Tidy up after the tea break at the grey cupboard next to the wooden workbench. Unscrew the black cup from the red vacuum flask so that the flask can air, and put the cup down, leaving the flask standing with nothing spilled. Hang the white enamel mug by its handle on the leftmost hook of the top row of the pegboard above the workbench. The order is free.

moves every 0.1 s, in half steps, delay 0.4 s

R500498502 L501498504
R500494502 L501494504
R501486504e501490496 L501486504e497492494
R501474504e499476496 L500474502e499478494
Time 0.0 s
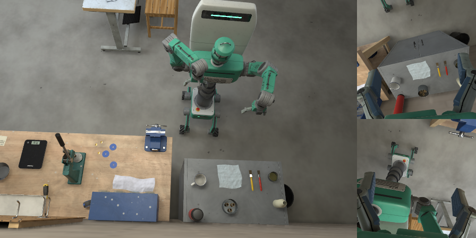C569 R546853440500600500400500507116e508835507 L637861398500600500600500493116e664846468

R501462504e499464496 L501462504e499466496
R501454504e503460494 L501454504e495464493
R500446502e507458491 L500446502e490466487
R500446502e505458491 L500448502e491466489
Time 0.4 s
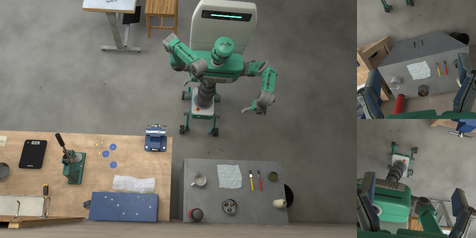C569 R546851440500600500400500507116e508833507 L637858398500600500600500493116e664844468

R500450502e503458494 L501450504e493464491
R501454504e503458494 L501454504e497462492
R501456504e501458496 L501454504e497462494
R501458504e499458496 L502460504e499460496
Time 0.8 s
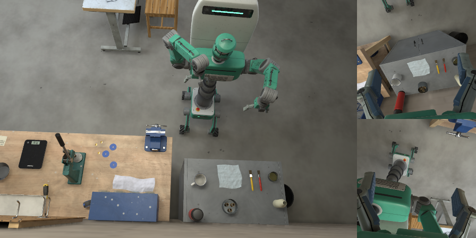C569 R546840440500600500400500507116e509823507 L637848398500600500600500493116e663835467

R500458502e501460494 L500458502e499462496
R500456502e501460494 L500456502e497462492
R500454502e501458494 L501454504e497462492
R501454504e501458494 L501456504e497462494
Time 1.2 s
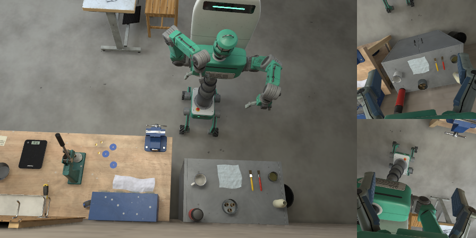C569 R546831440500600500400500507116e509814507 L637838398500600500600500493116e663826467

R502456504e501458494 L501456504e498462496
R502456504e501458494 L501456504e497462494
R500456502e501458494 L501456504e497462494
R500456502e501460496 L502456504e497462494
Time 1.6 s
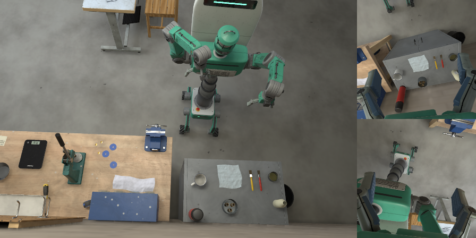C569 R546823440500600500400500507116e509807507 L637830398500600500600500493116e663819467

R501456504e501460496 L501456504e497462494
R501458504e499460496 L501460504e499462496
R501466504e496460497 L501468504e506458499
R501478504e496470497 L501476504e506468499
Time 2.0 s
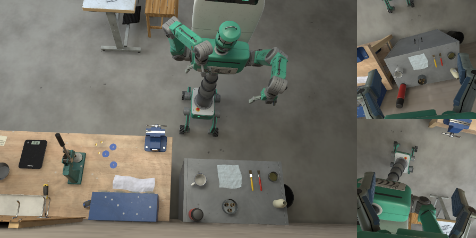C569 R546813440500600500400500507116e509796507 L637820398500600500600500493116e663808467

hold
R500496502
hold
hold
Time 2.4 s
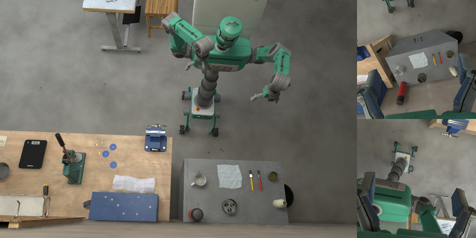C569 R546806440500600500400500507116e508788507 L637814398500600500600500493116e664799468

R501496504
hold
B505501499
B515502498
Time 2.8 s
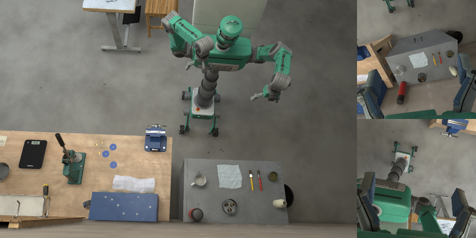C569 R546806440500600500400500507116e508788507 L637814398500600500600500493116e664799468

B526503496
B535504495
B544505493
B552505492
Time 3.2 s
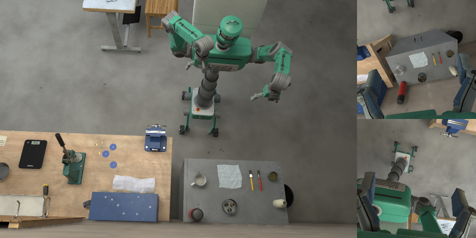C569 R546805440500600500400500507116e508787505 L637813397500600499600500493116e664799466

B558506491
B563507491
B567507490
B569507490
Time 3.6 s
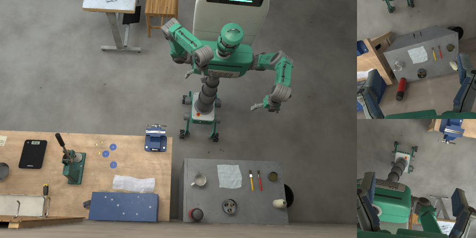C569 R545806421500600500400500509116e508788488 L635814376500600500600500491116e663799446

B568507490
B567507490
L501496508 B563507490
B558507491
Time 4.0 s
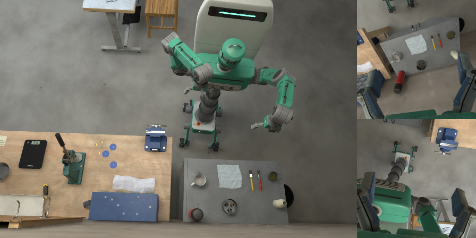C569 R543806394500600500401500512116e508787463 L632813347500600500599500488116e662799416

B552506492
B544505493
B535504495
B525503496
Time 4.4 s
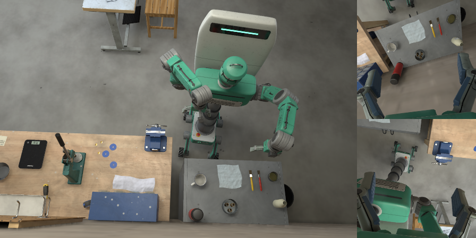C569 R540806368500600500401500515116e507787438 L627814318500600500599500485116e660799387

B515501498
hold
hold
hold
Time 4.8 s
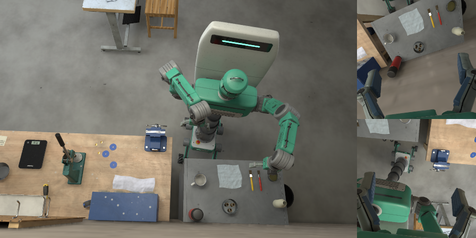C569 R538806352500600501401500516116e506787424 L625814301500600500599500484116e658798370

hold
hold
hold
hold
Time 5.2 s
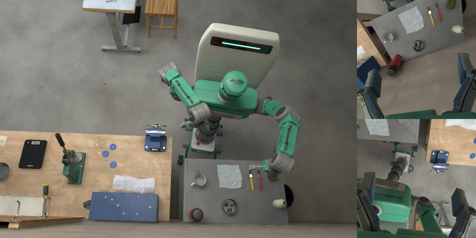C569 R538806353500600500401500516116e506787423 L624813301500600500599500484116e658798369

hold
R503510496496502497500 L499512510500508500500
R506526483491504493500 L494532515500518500500
R508550465484508488500e464508499 L486558520500532500500
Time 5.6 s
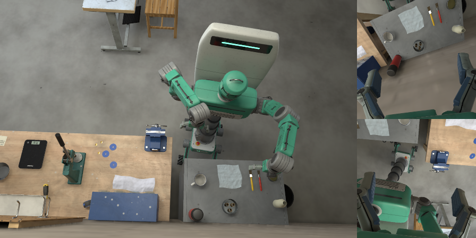C569 R538806352500600500401500516116e506787422 L624814300500600500599500484116e658799368

R510570450478510483500e434520488 L479580525500548500500
R509584440473510481500e411536469 L472596520500562500500
R508590435472510483500e406548455 L463602511500570502500
R508590435472506485500e413554448 L457602497500576502500
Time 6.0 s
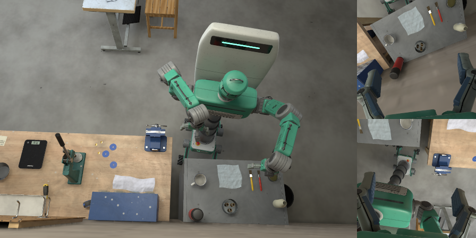C569 R539812348505600494402506519116e502788423 L623821303500600500596500471116e662796372

R510588436472504487500e432548454 L456598489500580500500
R512588438473502491500e460534467 L453594482500582500500
R513586440473500493500e478522472 L452592474498584502500
R511586442473500497500e491518473 L451590466498584502500
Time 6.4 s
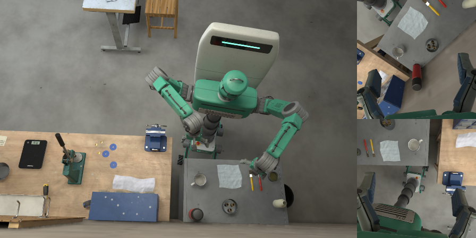C569 R540831334515596474405521523116e484797416 L615843305500600500569500428116e669797370

R511588440476498499500 L451586460500586502500
R510592438476498501500 L448584454500588500500
R508592436474496503500 L445580448500588500500
R508592438474496505500e534504453 L447574448498586502500
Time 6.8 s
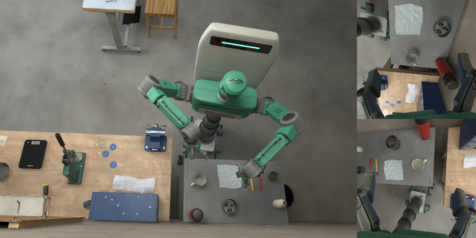C569 R542850320519588457406530519116e478802410 L604863299500600500515500401116e666806358

R510594438474494505500e550502445 L454566451498578502500
R510594436475494507500e576496444 L467548464498558502500
R511590440475494511500e600494443 L479528478498536500500
R510582450479494511500e575514436 L493510491498516500500
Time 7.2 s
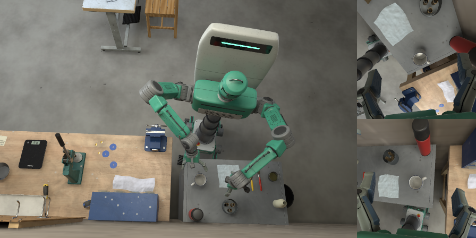C569 R544870306519580443405530511116e483803402 L592881288501600501452501412116e656821345

R511574456483492510500e505554425
R508574453481494510500
R503580445479494513500
R502588439477492513500 L500498502500500500500
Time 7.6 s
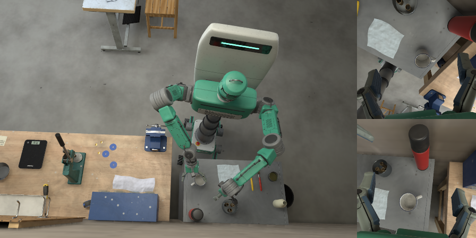C569 R545888294517572432403526503116e496802394 L586889282501600500428501431116e650829340

R506592439476492515500 L502496504
R507590441476492517500
R509584444478492517500e515606440
R508572453482492514500
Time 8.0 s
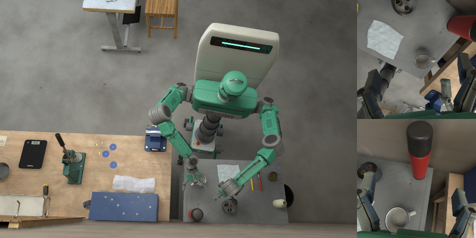C569 R546908282515563424402516494116e491823373 L587889282500600500427500431116e649830340

R506550467487494512500
R504526481491498507500
hold
R502500502
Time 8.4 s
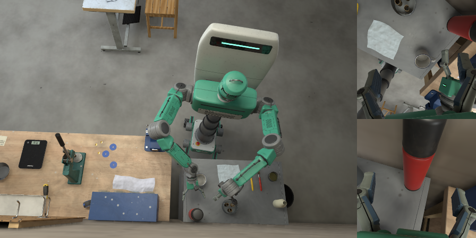C569 R547927269513553416401504487116e492844361 L587889282500600500427500431116e649830340

R500496502
hold
hold
hold
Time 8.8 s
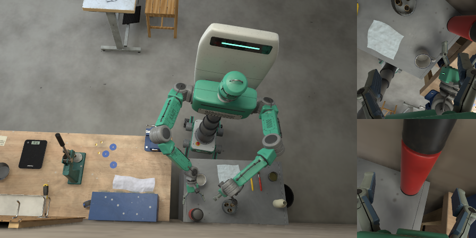C569 R548930267512550414401500486116e493849359 L587889282500600500427500431116e650830340

R502494504 L503496506
R503492506
hold
L502496504
hold
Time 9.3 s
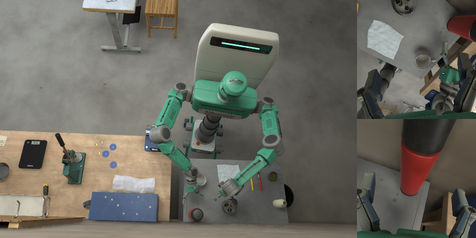C569 R548930267512550414401500486116e493849359 L587889282500600500427500431116e650830340

R502498500500500500486
R503506492
R504516481
R506528467
R509538457
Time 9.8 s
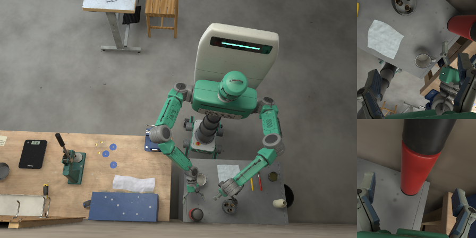C569 R548930267512550414401500486116e493849359 L587889282500600500427500431116e650829340

R510538452
R510534452
R508528455
R509526459500498500500
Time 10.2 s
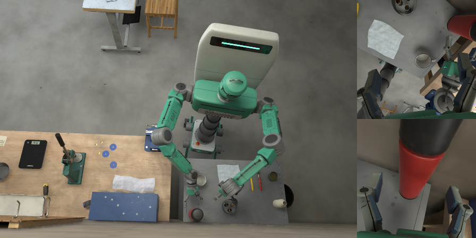C569 R549936260512550414401500486102e497856356 L587889282500600500427500431116e650829340

R506518465e539534489
R505514475e537526491 L502498504
R504506487e524520495
Re514514496
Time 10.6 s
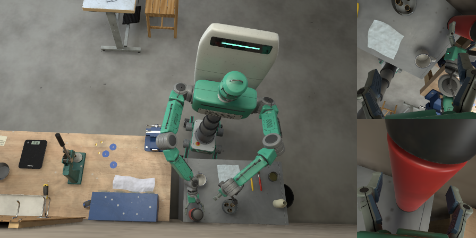C569 R550943250513550414401500486102e502863353 L587889282500600500427500431116e650829340

R500494502
R501496504500500500460
R500496502500500500460
R500496502500500500460
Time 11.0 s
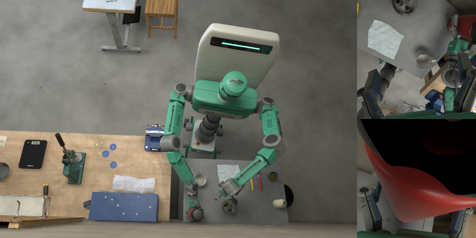C569 R551946245513550414401500485102e508868351 L587889282500600500427500431116e650829340

hold
R499496504
R499496504500502502468
hold
R498496502500500500500
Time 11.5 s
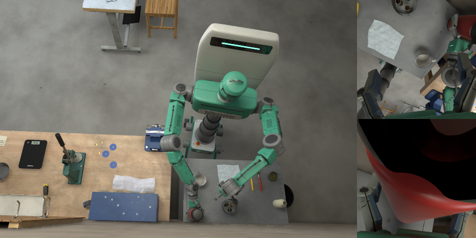C569 R551946245513550415401500485099e508868351 L587889282500600500427500431116e650830340

hold
hold
hold
hold
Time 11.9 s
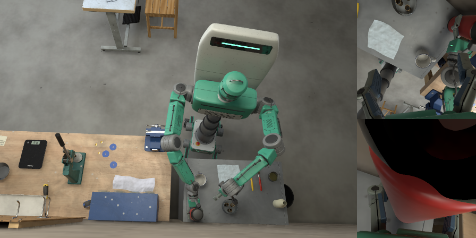C569 R551946245513550415401500486073e509868351 L587889282500600500427500431116e650830340

hold
hold
hold
hold
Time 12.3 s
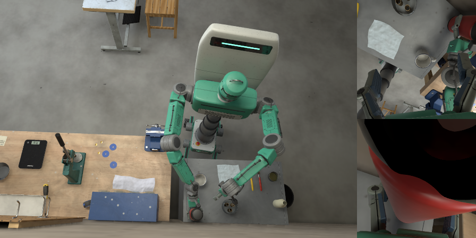C569 R551946245513550415401500485073e508868351 L587889282500600500427500431116e650830340

R499496504
hold
hold
R501488504 L501498504500502500480
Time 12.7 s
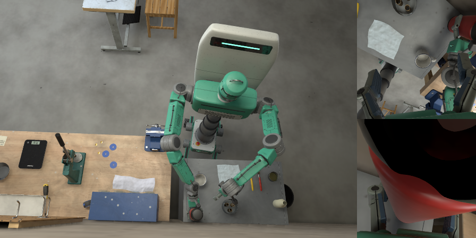C569 R551946245513550415401500485073e508868351 L587889282500600500427500431116e650830340

R501478506 L501500504500504500500
R503464506 L501500504500508500500
R507456509 L503502506498510500500
R519456522 L503502506498510500500
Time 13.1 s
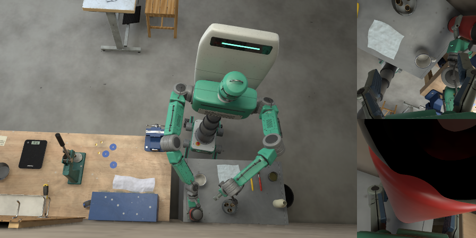C569 R551946245513550415401500485073e508868351 L587889282500600500427500431116e650830340

R531468534 L503502506500510500500
R542482545 L501502504500510500500
R551492552 L501504504500510502500
R555494556 L501504504500510502500
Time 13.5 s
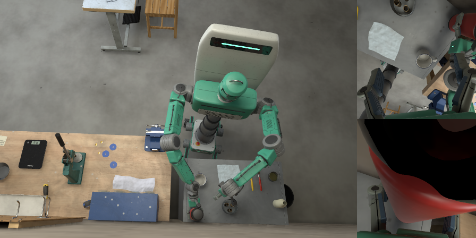C569 R552940246513550415401500485073e508861352 L587890282500600500423500436096e650830340

R555494556 L502502504500510500500
R555494556 L502502504498510500500
R555494556 L502502504498510500500
R555494554 L502502504500508500500
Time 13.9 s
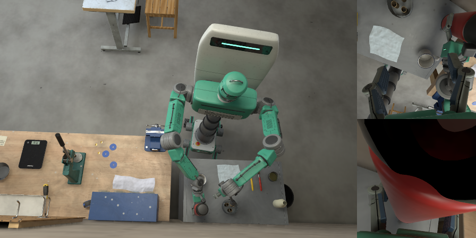C569 R561938255513550414401500485073e510857353 L587891282500600500419500442096e651831339

R555494554 L501504504500510500500
R555494556 L501510506500508500500
R551494554 L501516506500506500500
R542494545 L501528504
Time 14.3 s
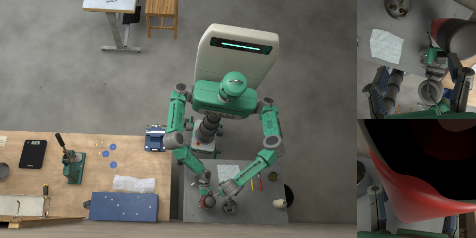C569 R573938266513550414401500485073e515855353 L587892282500600500415500448096e651831339

R530494532 L501536504
R514494518 L501540504
R503494508 L499538504e498528484
L499532504
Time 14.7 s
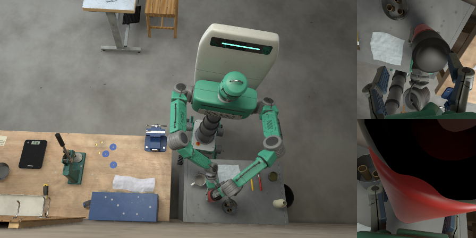C569 R584938277513550415401500485073e521854352 L587896282500600500412500452096e651833338

L499522504
L499510504
hold
hold
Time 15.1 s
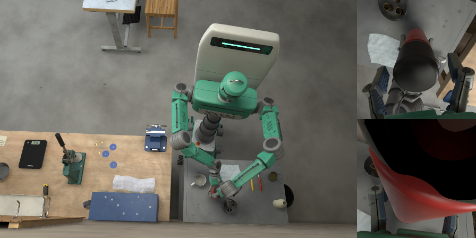C569 R587938280513550415401500485073e522854352 L587905282500600500412500452096e652837336

L499496504500500500464
hold
hold
hold
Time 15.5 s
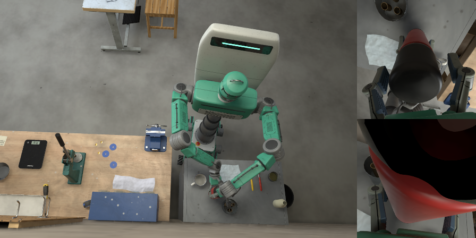C569 R587938280513550415401500485073e522854352 L587907282500600500412500452096e652837336

hold
hold
hold
hold
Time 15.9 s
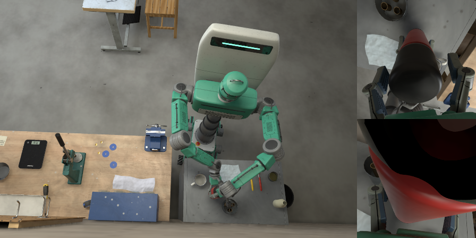C569 R587938280513550415401500485073e522854352 L587907282500600500412500452089e652837336

L499496504498480500500
L499496504498454500500
L497496504498420500500
L497496504498396500500
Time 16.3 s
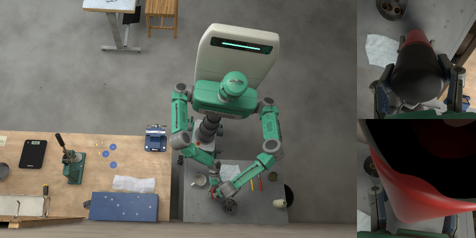C569 R587938280513550415401501485073e522854352 L587907282500600500412500452073e652837336

L498494502498384502500e481494506
L498494502498386502500
L498496502498390500500
R503492508498500502500 L496494502498392500500
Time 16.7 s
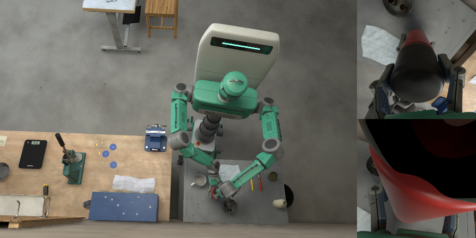C569 R587938280516550415402501482073e520854352 L587907282501600500435501424073e650834337

L496494501496392501500e479494507
L496494501496392501500
R503492508 L498496500496392501500
L498496500494390501500
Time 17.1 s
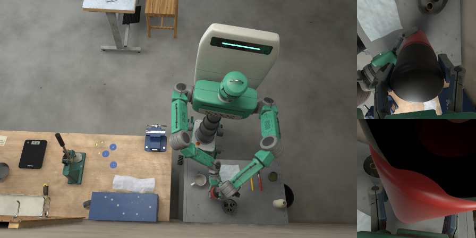C569 R587938279513551415401501485073e521854352 L587907282501600501511501401073e646831340

L498496498494390499500
L500496498494392499500
L500496498494392499500e475498511
L502496498494392499500
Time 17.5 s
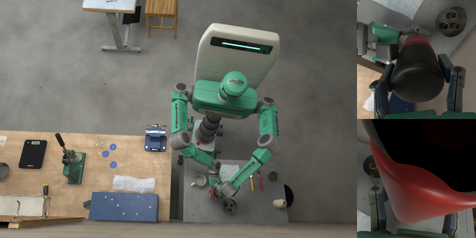C569 R587938279513551415401501485073e521854352 L587907282500600502571501430073e643829342

L502496498496392499500
L502496498496392499500
L502496500494392497500
L504496499494392497500
